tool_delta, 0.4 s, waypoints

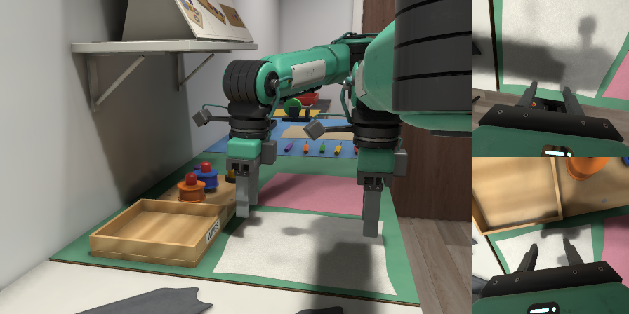R 15 258 693, -4 100 1, 27 0 96, 53. L 203 260 612, -1 100 -1, 26 1 96, 54. Base. Camera 313, 0 24 97, 100 2 0

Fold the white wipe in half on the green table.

R504482504500496500500 L494507507499500501500 B500500500
